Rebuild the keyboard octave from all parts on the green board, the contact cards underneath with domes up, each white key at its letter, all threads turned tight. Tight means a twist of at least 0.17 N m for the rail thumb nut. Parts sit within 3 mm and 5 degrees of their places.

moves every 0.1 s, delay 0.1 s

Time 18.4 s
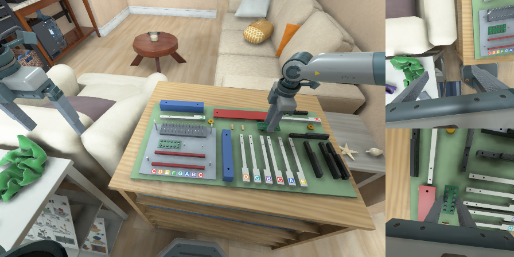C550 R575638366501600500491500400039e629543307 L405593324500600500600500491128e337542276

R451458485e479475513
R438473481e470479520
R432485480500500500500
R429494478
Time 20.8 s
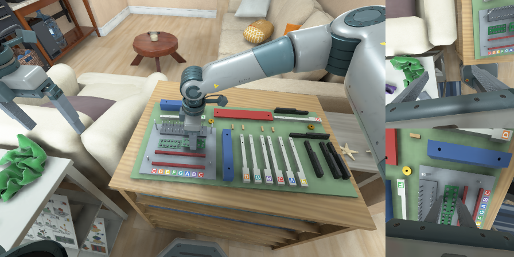C550 R498639345500600500491500400039e576540333 L406593324500600500600500491128e338542276

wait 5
R502499499
hold
hold
hold
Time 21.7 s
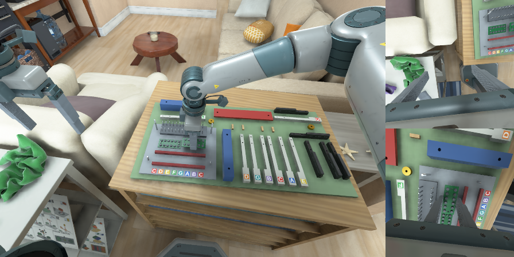C550 R499639345500600500491500400039e576540333 L406593324500600500600500491128e338542276

hold
R500500499
R500502499499500501500
R499505499
R500507499
R500508499
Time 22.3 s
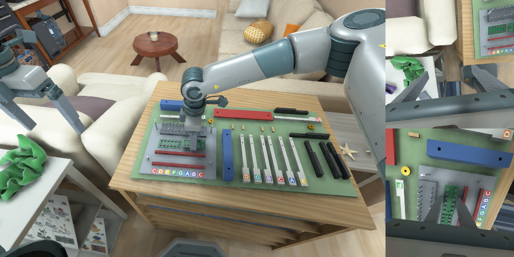C550 R498640345500600499491499400039e577541333 L406593324500600500600500491128e338542276

R501509499
R501507499
R501506499
hold
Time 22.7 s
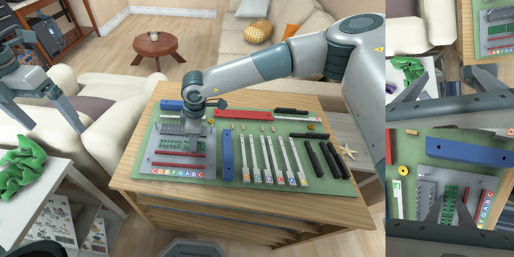C550 R498643345500600499491499400039e576543333 L406593324500600500600500491128e338542276

R500501499
hold
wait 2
R500499499500500501510
R500499499500500501506
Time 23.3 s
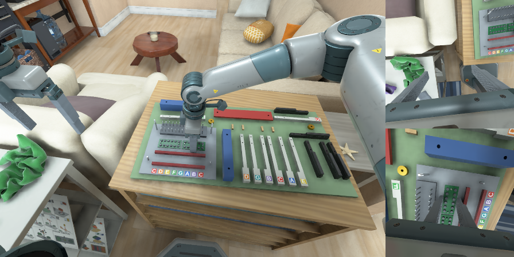C550 R498643345500600499491499400039e576543333 L406593324500600500600500491128e338542276

hold
R501499499
R501498499
R501491499
